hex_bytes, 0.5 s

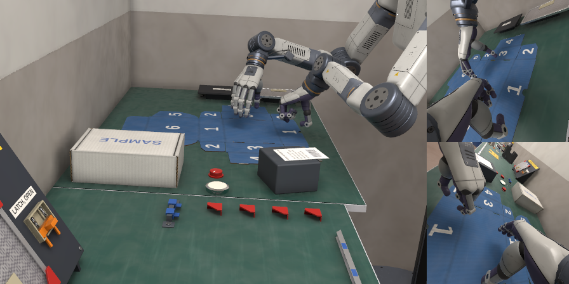R 141 461 1650, 0 100 -1, -39 -1 -92, 96, tips 15 -12 123, 21 105 124, 4 106 125, -12 107 121, -27 102 104. L 267 477 1548, 3 100 2, 79 -1 -62, 23, tips 16 -20 106, 17 -72 106, 6 -44 73, -10 -40 66, -21 -39 59. Camera 520, 2 33 94, 100 -5 0

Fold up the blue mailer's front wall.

77783DA3982F81C75C00080080080080080080080080080080080080080080080095F89495A7B780881BBB4800800800800800800800800800800800800800800800
